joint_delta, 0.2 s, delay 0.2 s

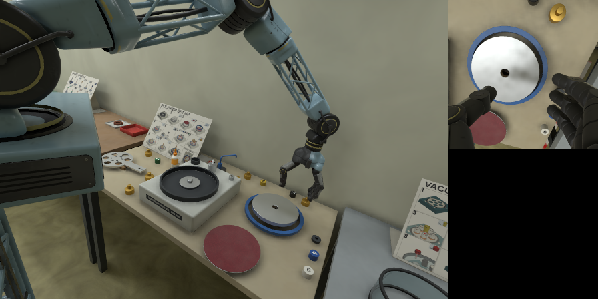R joints -15 67 -27 75 37 49 28, 851 -3 169, -4 4 -100, 62 -79 -6, 90, tips 0 -58 176, 30 55 178, 0 55 178, -30 55 178. Torso joints 725. Base. Camera 162 -456 630, 52 75 -41, 85 -51 13

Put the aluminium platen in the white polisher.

R500499500500500501500501t500500500i500501500m500501500r500501500 T461 B500500500
